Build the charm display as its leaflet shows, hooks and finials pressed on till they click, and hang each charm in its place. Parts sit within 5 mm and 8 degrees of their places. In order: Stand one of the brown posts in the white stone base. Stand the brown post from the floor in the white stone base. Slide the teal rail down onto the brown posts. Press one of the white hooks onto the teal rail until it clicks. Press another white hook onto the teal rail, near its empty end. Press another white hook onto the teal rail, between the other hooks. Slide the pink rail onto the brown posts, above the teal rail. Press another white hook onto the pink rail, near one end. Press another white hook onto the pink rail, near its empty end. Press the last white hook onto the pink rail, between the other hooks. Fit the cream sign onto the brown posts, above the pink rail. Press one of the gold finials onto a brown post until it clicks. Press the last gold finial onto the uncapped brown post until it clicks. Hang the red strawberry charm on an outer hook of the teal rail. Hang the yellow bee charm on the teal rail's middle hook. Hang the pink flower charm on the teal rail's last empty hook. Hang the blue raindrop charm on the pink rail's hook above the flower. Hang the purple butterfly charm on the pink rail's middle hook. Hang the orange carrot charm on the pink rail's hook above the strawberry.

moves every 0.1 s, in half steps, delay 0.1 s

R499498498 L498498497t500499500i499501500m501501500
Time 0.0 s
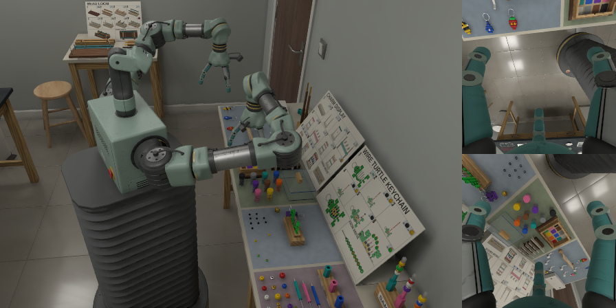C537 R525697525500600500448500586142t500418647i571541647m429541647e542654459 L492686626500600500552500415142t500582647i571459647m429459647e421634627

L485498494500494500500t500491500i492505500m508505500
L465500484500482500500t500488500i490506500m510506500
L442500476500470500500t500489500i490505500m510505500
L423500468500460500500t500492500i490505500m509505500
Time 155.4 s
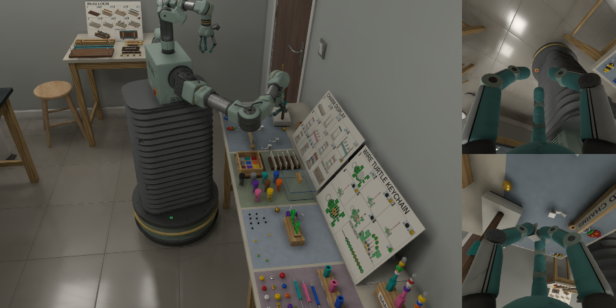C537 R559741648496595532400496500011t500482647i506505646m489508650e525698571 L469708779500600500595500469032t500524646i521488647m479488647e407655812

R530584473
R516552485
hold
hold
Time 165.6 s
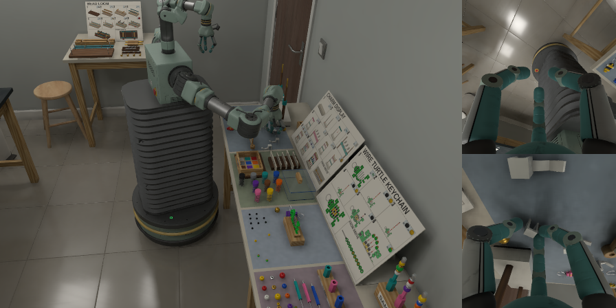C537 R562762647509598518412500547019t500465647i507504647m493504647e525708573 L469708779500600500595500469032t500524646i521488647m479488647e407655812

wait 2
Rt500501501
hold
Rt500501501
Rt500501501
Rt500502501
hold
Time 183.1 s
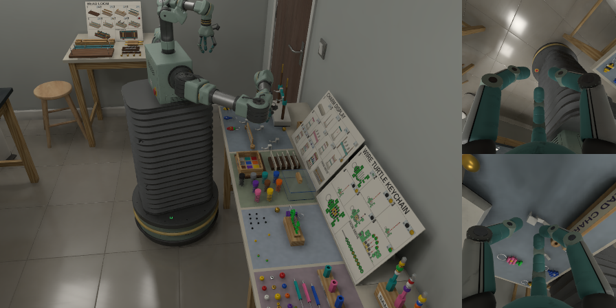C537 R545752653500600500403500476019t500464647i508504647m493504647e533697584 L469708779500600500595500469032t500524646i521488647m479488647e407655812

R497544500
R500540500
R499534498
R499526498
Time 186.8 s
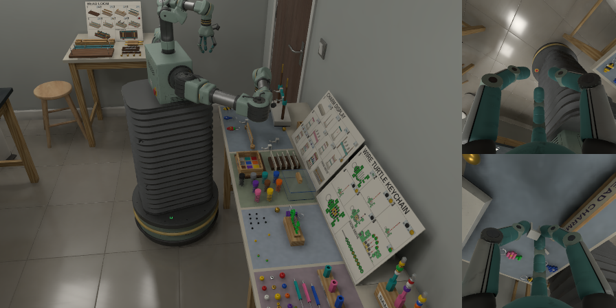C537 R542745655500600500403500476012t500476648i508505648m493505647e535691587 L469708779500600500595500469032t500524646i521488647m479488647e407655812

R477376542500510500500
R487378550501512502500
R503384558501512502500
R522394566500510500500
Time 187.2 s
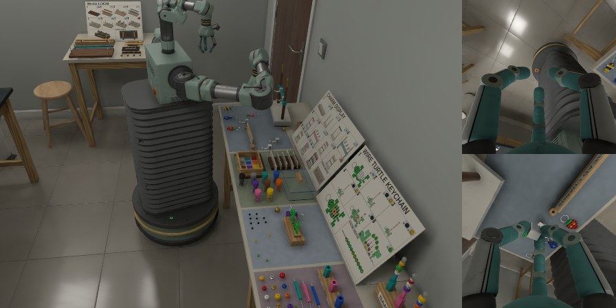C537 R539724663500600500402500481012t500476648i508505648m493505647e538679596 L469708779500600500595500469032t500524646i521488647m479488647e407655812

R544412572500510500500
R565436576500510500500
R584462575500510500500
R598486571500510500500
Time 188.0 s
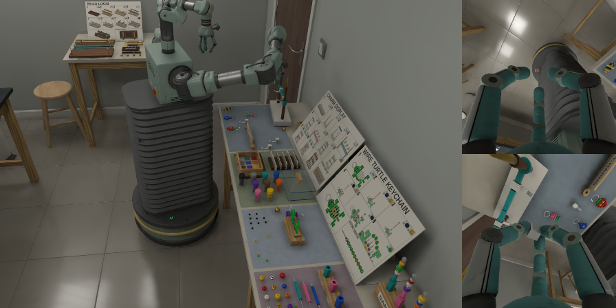C537 R561711686500600500400500493012t500476648i508505648m493505647e541668620 L469708779500600500595500469032t500524646i521488647m479488647e407655812

R561554524502506499500
R534558512
R515552504500504497500
R503534498
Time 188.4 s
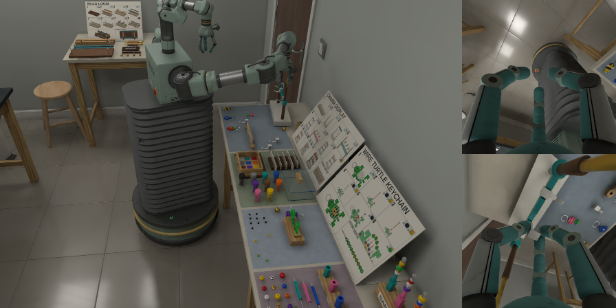C537 R574721692499600500400499497012t500476648i508505648m493505647e543675629 L469708779500600500595500469032t500524646i521488647m479488647e407655812

hold
hold
hold
hold
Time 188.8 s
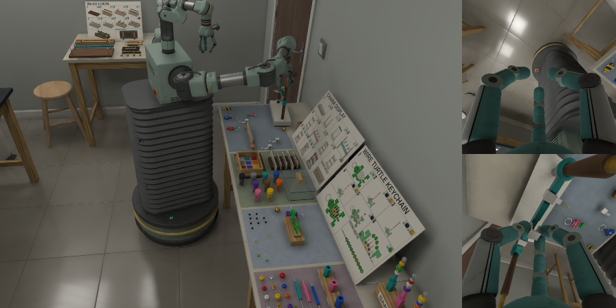C537 R574724692500600500400500498012t500476648i508505648m493505647e543676629 L469708779500600500595500469032t500524646i521488647m479488647e407655812

hold
hold
R499498496
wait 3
R499502498496502505500
R500504500494502509500
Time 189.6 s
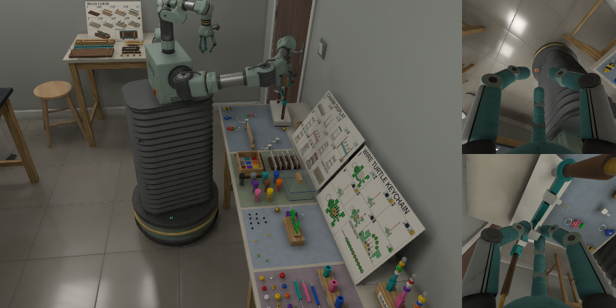C537 R574724692500600500400500498012t500476648i508505648m493505647e543676629 L469708779500600500595500469032t500524646i521488647m479488647e407655812

R498508501493504510500
R500508500
hold
hold
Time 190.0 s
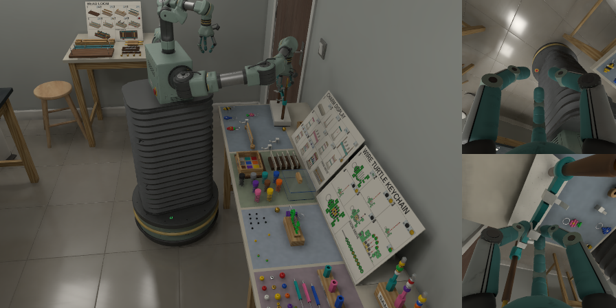C537 R574726692495600496400495500012t500476648i508505648m493505647e543676632 L469708779500600500595500469032t500524646i521488647m479488647e407655812

hold
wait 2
R497498500501500502500
R497500500
R497504500
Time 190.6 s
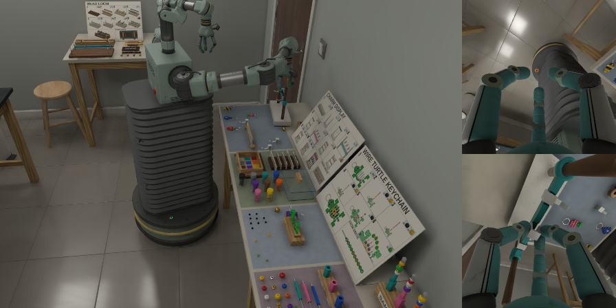C537 R574726692495600496400495500012t500476648i508505648m493505647e543676632 L469708779500600500595500469032t500524646i521488647m479488647e407655812

R499508498
R499510498
R498510497
R498506497
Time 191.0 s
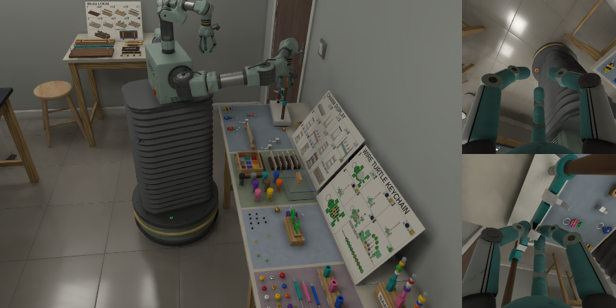C537 R574728692495600497400495500012t500476648i508505648m493505647e543677632 L469708779500600500595500469032t500524646i521488647m479488647e407655812

hold
hold
hold
R498508497
R498516497
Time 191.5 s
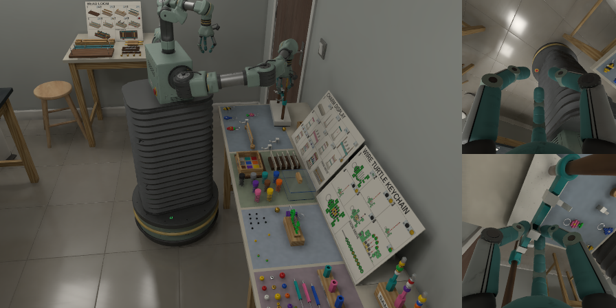C537 R574728692495600497400495500012t500476648i508505648m493505647e543678632 L469708779500600500595500469032t500524646i521488647m479488647e407655812

R498520497
R499516496
hold
hold
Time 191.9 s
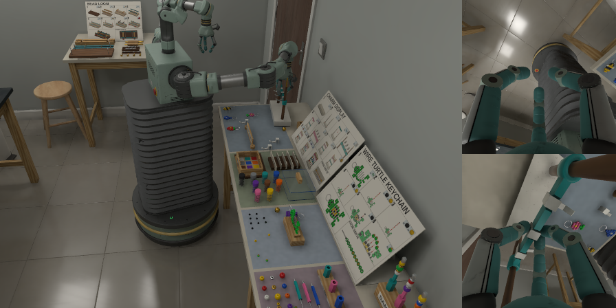C537 R574732692495600497400495500012t500476648i508505648m493506646e544680632 L469708779500600500595500469032t500524646i521488647m479488647e407655812

hold
R499506498
R499510498
R499516498
R498518497e502522503
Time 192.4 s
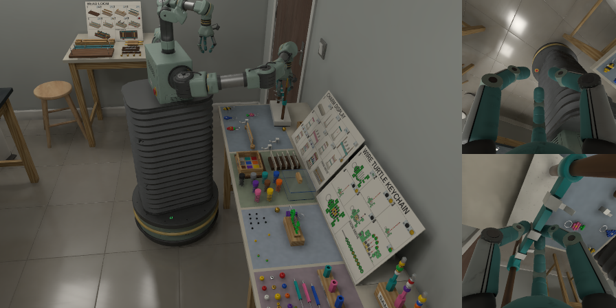C537 R574732692495600497400495500012t500477648i508505648m493506646e544680632 L469708779500600500595500469032t500524646i521488647m479488647e407655812

R499522496t500504499i499498499
R499526496
Rm500498500
Rm500498500
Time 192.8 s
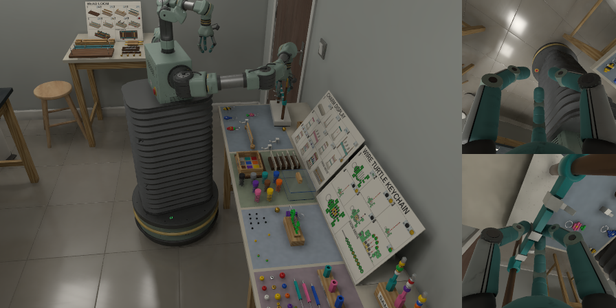C537 R574733692495600497400495500012t500477648i509505647m493506646e544682632 L469708779500600500595500469032t500524646i521488647m479488647e407655812

hold
hold
R500510497
R499504496
R499496496
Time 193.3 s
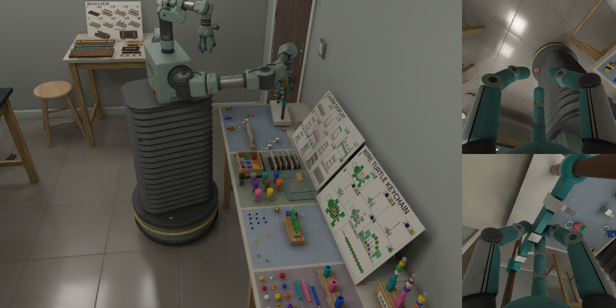C537 R574733692495600497400495500013t500476648i509506647m493506646e544682632 L469708779500600500595500469032t500524646i521488647m479488647e408655812

R499490496
hold
Ri499499499
hold
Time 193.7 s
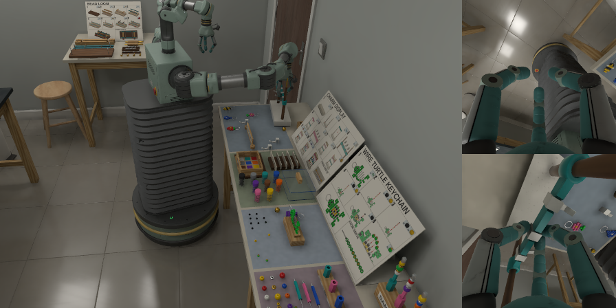C537 R574733692494600497400494500013t500476648i509506648m492506646e544681632 L469708779500600500595500469032t500524646i521488647m479488647e407655812

hold
Ri499498500
R499496498
hold
R499502498
R498508497
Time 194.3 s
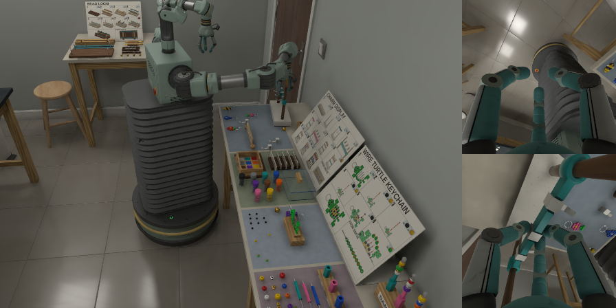C537 R574732692495600497400495500013t500476648i509506648m492506646e544681632 L469708779500600500595500469032t500524646i521488647m479488647e407655812

hold
hold
R499504498
hold
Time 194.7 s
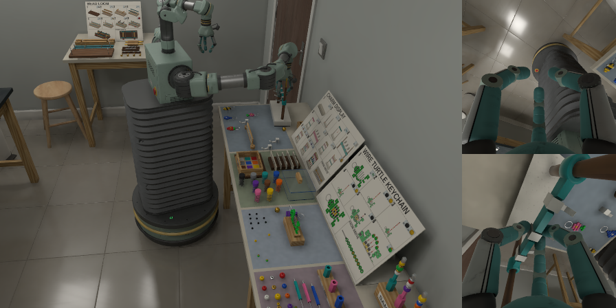C537 R574733692495600497400495500013t500477648i509506648m492506646e544682632 L469708779500600500595500469032t500524646i521488647m479488647e407655812

hold
hold
Rt500498499i502500500m498501500
hold
Rt500498499i501500500
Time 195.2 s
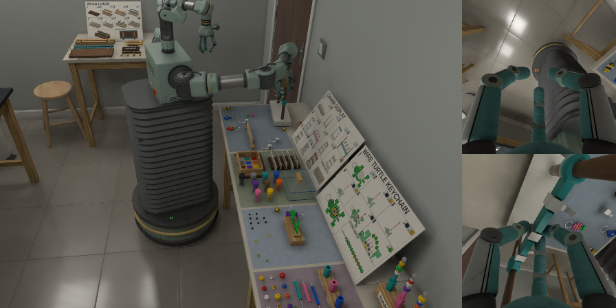C537 R574733692495600497400495500015t500475648i509506647m492506646e544682632 L469708779500600500595500469032t500524646i521488647m479488647e407655812

Rt500498499m498501500
Rt500497500
Rt500496500
Rt500495501m500500501
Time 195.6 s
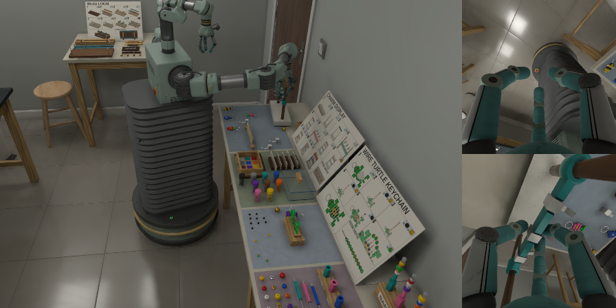C537 R574733692495600497400495500019t500472647i511506648m490507646e544682632 L469708779500600500595500469032t500524646i521488647m479488647e407655812

hold
hold
R498478497t500499500m501500500
R498458497t500502499m500500499
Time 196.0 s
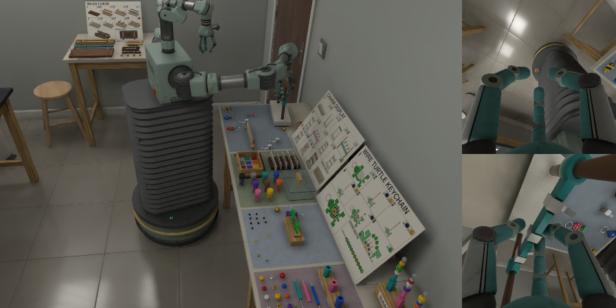C537 R574733692494600497400495500022t500468648i511506648m489508647e544682632 L469708779500600500595500469032t500524646i521488647m479488647e407655812

R498440497t500500499i501501500m499501499
R498434497t500497500i510506500m488506500
R494426495t500499500i513507499
R485418494t500502500i510506499
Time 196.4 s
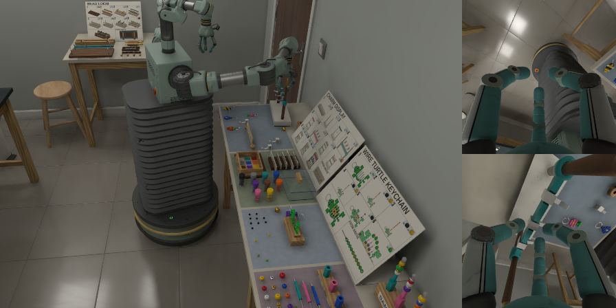C537 R574724692495600497400495500030t500467647i515509647m484510646e543677632 L469708779500600500595500469032t500524646i521488647m479488647e407655812

R470412487t500505499
R454416482t500506500i502501500m498500500
R441436474t500504500
R433462470
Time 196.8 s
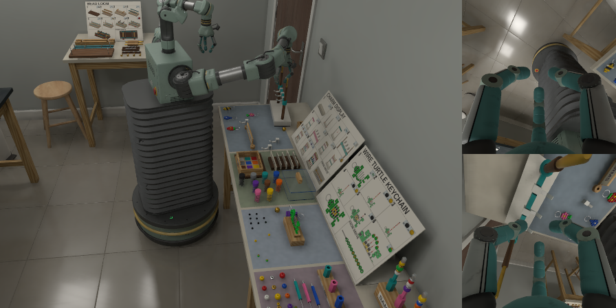C537 R569711690495600497400495500037t500473647i522513647m478513647e541667631 L469708779500600500595500469032t500524646i521488647m479488647e407655812

R426498468
R420528467
R416556465e510560450
R418568467
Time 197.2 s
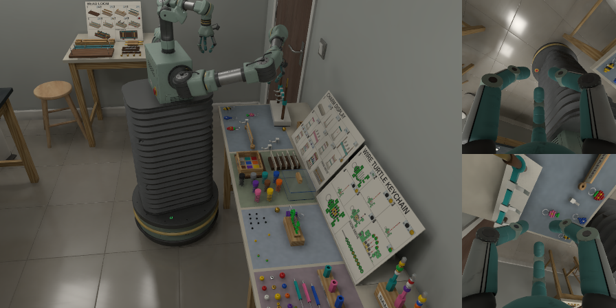C537 R555712684495600497400495500036t500474647i523513647m478513647e542669620 L469708779500600500595500469032t500524646i521488647m479488647e407655812

R426562468
R441546474
R462524483
R480510490
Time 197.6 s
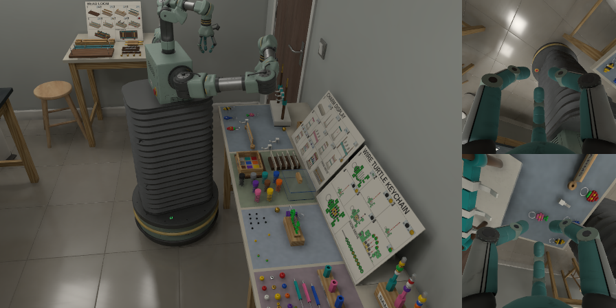C537 R545721680495600497400495500036t500474647i523513647m478513647e542678613 L469708779500600500595500469032t500524646i521488647m479488647e407655812

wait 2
R499498498
hold
B499498500
B497493502
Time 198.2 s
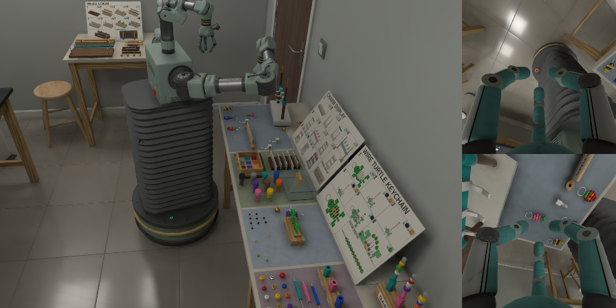C537 R544722679495600497400495500036t500474647i523513647m478513647e542679613 L469708779500600500595500469032t500524646i521488647m479488647e407655812

B494485505
B491476508
B487467510
B484460512
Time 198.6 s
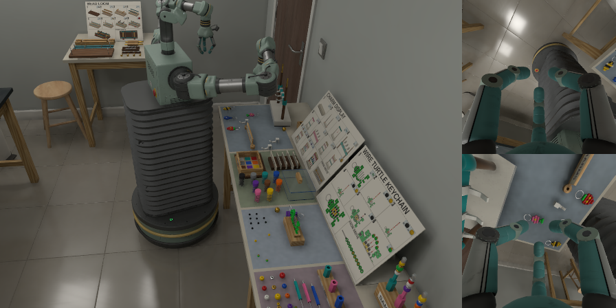C537 R544722676495600496400495499036t500474647i523513647m478513647e543679608 L468709775500600499595500470032t500524646i521488647m479488647e406655806

B481453514
B479447516
B477441518
B476437519
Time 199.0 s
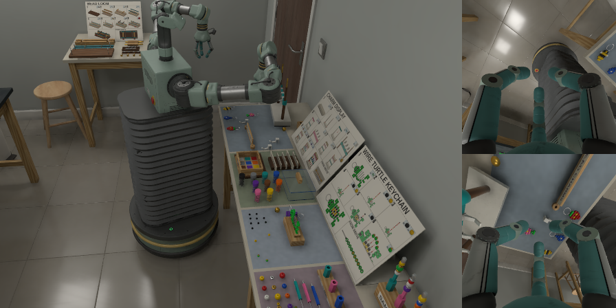C537 R544721658495600496400495495036t500474647i523513647m478513647e547679589 L464708753500600500597500474032t500524646i521488647m479488647e400655779

B475433520
B473431521
B473429522
B473429522
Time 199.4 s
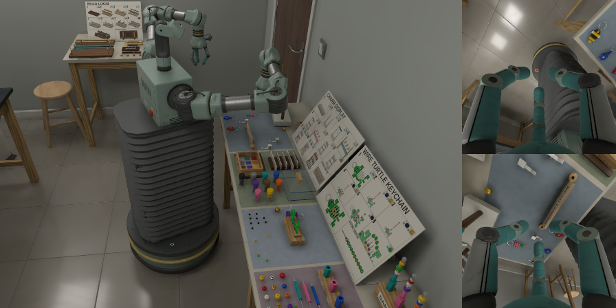C537 R546722636495600496401495489036t500474647i523513647m478513647e553679567 L460708726500600500598500480032t500524646i521488647m479488647e395655748

B473429522
B473431521
B474434520
B476438519
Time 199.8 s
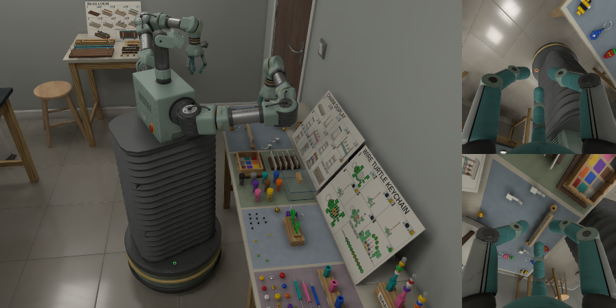C537 R549722616495600496401495484036t500474647i523513647m478513647e558679550 L458708701500600500599500485032t500524646i521488647m479488647e392655724

B478443517
B480448516
B482455514
B485462512
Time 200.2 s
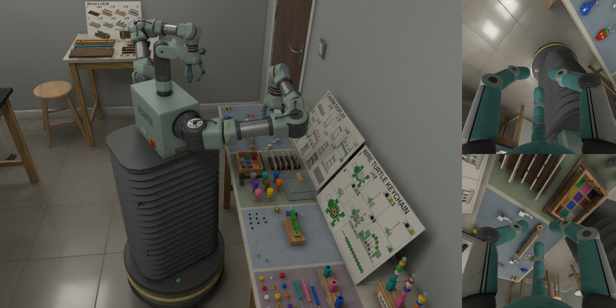C537 R552722597495600496402495479036t500474647i523513647m478513647e565679532 L458708677500600500600500490032t500524646i521488647m479488647e390655697

B489471509
B492479506
B495487504
B497494502
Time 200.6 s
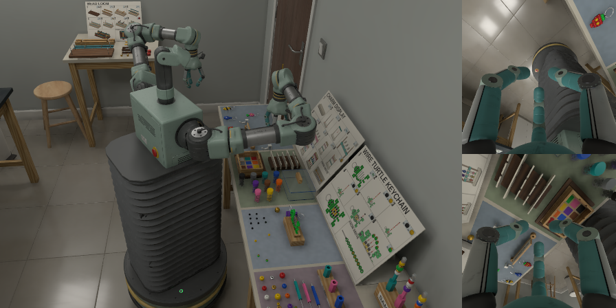C537 R555722586495600496403495476036t500474647i523513647m478513647e569679522 L458708664500600500600500493032t500524646i521488647m479488647e390655682

B496495502
B492489503
B487481507
B481474510
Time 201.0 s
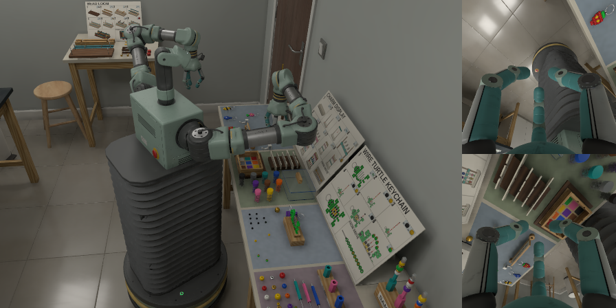C537 R554722585496600495403494475036t500474647i523513647m478513647e569679519 L457709663500600499600500494032t500524646i521488647m479488647e389655678

B476467512
B472460514
B468454516
B465450518
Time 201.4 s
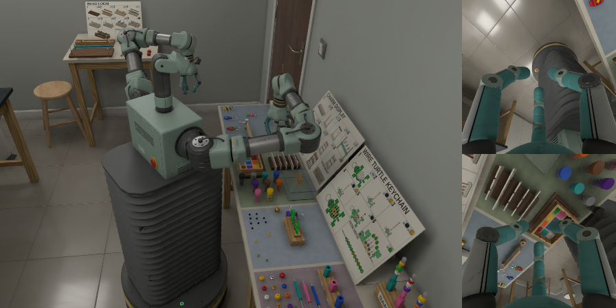C537 R554721570496600495404495472036t500474647i523513647m478513647e571679503 L453708644500600500600500497032t500524646i521488647m479488647e384655655

B462446519
B460442521
B458439521
B457438522
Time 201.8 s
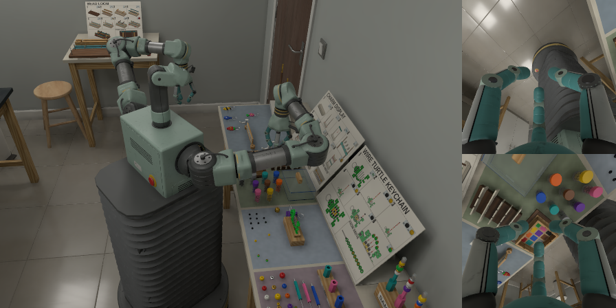C537 R553721550496600495406495467036t500474647i523513647m478513647e575679483 L449708618500600500600500503032t500524646i521488647m479488647e379655624

B456438522
B457438522
B458439521
B460442521
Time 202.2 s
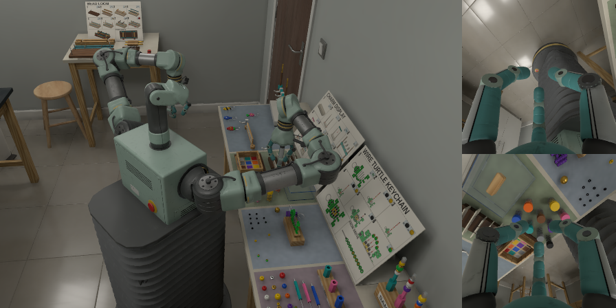C537 R554721529496600495408495462036t500474647i523513647m478513647e579679467 L446708591500600500600500508032t500524646i521488647m479488647e377655598

B462445520
B465450518
B468455516
B472461514
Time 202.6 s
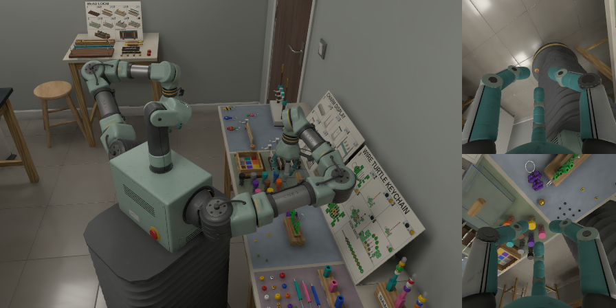C537 R557722508496600495410495457036t500474647i523513647m478513647e584679448 L446708564500600500599500514032t500524646i521488647m479488647e375655567

B476466512
B481473509
B487481507
B492489504
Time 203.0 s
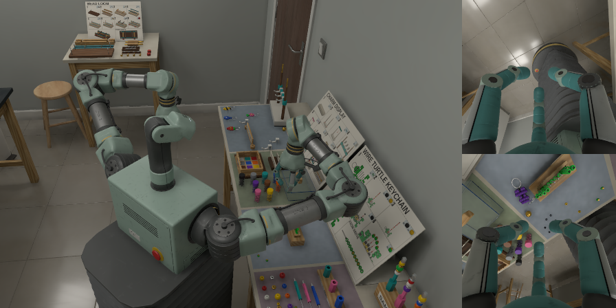C537 R559722493497600495412495453036t500474647i523513647m478513647e589679434 L446708545500600500598500518032t500524646i521488647m479488647e376655545

hold
hold
hold
hold
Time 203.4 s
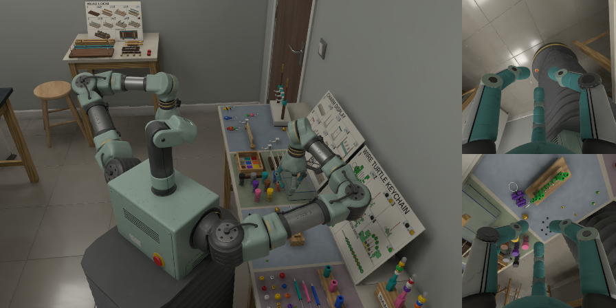C537 R559722493497600495412495453036t500474647i523513647m478513647e589679433 L446708544500600500598500518032t500524646i521488647m479488647e376655544

hold
hold
hold
hold
